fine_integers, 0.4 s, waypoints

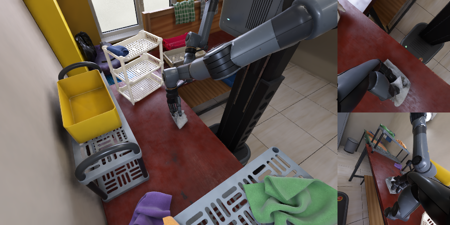R 187 -224 132, 16 20 -97, 63 74 25, 52, tips 17 13 124, 27 81 125, 6 81 125, -16 81 121. L 352 -67 47, 12 79 -60, 10 59 80, 3, tips 17 -34 124, 24 -54 125, 6 -53 125, -13 -47 121. Base. Camera 666 444 743, -29 -59 -75, -88 47 -3
18664,-22379,13166,10482,28486,3719,5172,1668,1285,12354,2663,8079,12499,560,8136,12465,-1562,8085,12140,35229,-6711,4735,2264,27457,13700,260,1688,-3446,12388,2412,-5422,12471,560,-5289,12489,-1259,-4727,12063,0,0,0

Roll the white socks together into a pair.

18671,-22368,13182,10482,28486,3712,5213,1640,1248,12370,2639,8100,12499,560,8138,12395,-1589,8083,12168,35142,-7016,4636,2818,27244,13612,0,1849,-4829,11972,2319,-4625,12166,560,-4791,12260,-1310,-4706,12055,2,7,-2
